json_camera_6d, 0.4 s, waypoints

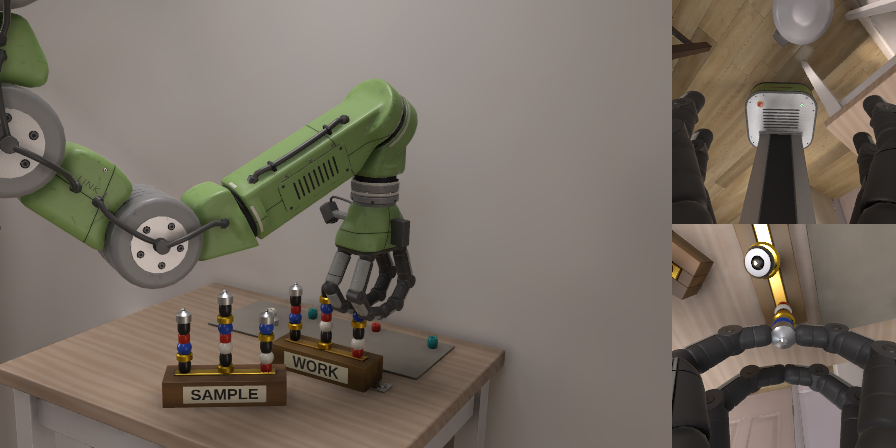R 43 118 962, -3 97 23, 70 -15 70, 13, tips 19 -14 130, 18 14 130, -18 6 130, -18 -6 130. L -569 5 1063, -3 97 23, 98 -1 18, 126, tips 18 74 147, 18 -74 147, -18 -74 147, -18 74 147. Base. Camera 1253, 3 -97 -23
{"right": {"position": [0.043, 0.118, 0.962], "rotation": [-0.715, -0.183, 0.675, 0.699, -0.149, 0.699], "gripper": 0.013, "thumb": [0.019, -0.014, 0.130], "index": [0.018, 0.014, 0.130], "middle": [-0.018, 0.006, 0.130], "ring": [-0.018, -0.006, 0.130]}, "left": {"position": [-0.569, 0.005, 1.063], "rotation": [-0.180, -0.231, 0.956, 0.983, -0.015, 0.182], "gripper": 0.126, "thumb": [0.018, 0.074, 0.147], "index": [0.018, -0.074, 0.147], "middle": [-0.018, -0.074, 0.147], "ring": [-0.018, 0.074, 0.147]}, "base": [0.000, 0.000, 0.000]}

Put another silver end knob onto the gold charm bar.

{"right": {"position": [0.031, 0.120, 0.956], "rotation": [-0.013, -0.233, 0.972, 1.000, 0.023, 0.019], "gripper": 0.000, "thumb": [0.019, -0.008, 0.127], "index": [0.018, 0.005, 0.126], "middle": [-0.018, -0.002, 0.126], "ring": [-0.018, 0.003, 0.125]}, "left": {"position": [-0.569, 0.005, 1.063], "rotation": [-0.180, -0.231, 0.956, 0.983, -0.015, 0.182], "gripper": 0.126, "thumb": [0.018, 0.074, 0.147], "index": [0.018, -0.074, 0.147], "middle": [-0.018, -0.074, 0.147], "ring": [-0.018, 0.074, 0.147]}, "base": [0.000, 0.000, 0.000]}
